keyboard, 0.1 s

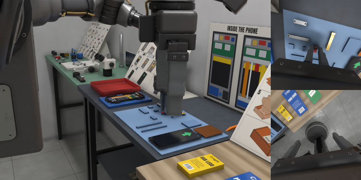R 50 126 389, 0 100 0, 4 0 -100, 110. L 118 377 953, 0 100 0, 46 0 -89, 17. Base. Camera 1188, 0 30 95, 100 -1 0

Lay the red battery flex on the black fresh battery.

L> f1
